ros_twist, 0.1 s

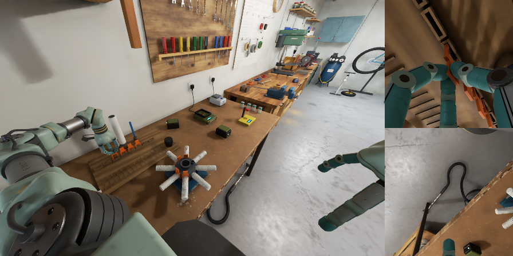R 365 -115 374, 0 0 -100, 0 100 0, 142, tips 0 -82 147, 71 41 147, -71 41 147. L 218 740 82, 0 0 -100, 12 99 0, 0, tips 0 10 145, 4 -5 144, -6 -4 145. Base. Head 38 36. Camera 93 57 630, 64 49 -59, 61 -79 0

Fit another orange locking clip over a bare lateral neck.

right_twist: {linear: {x: 0.000, y: 0.000, z: 0.000}, angular: {x: 0.00, y: 0.00, z: 0.00}}
right_gripper: {position: 0.142}
right_thumb: {thumb_x: 0.000, thumb_y: 0.000, thumb_z: 0.000}
right_index: {index_x: 0.000, index_y: 0.000, index_z: 0.000}
right_middle: {middle_x: 0.000, middle_y: 0.000, middle_z: 0.000}
left_twist: {linear: {x: 0.061, y: -0.114, z: 0.092}, angular: {x: -0.01, y: 0.02, z: 0.08}}
left_gripper: {position: 0.025}
left_thumb: {thumb_x: 0.000, thumb_y: 0.000, thumb_z: 0.000}
left_index: {index_x: 0.000, index_y: 0.000, index_z: 0.000}
left_middle: {middle_x: 0.000, middle_y: 0.000, middle_z: 0.000}
cmd_vel: {linear: {x: 0.000, y: 0.000}, angular: {z: 0.00}}
head: {pan: 0.00, tilt: 0.00}
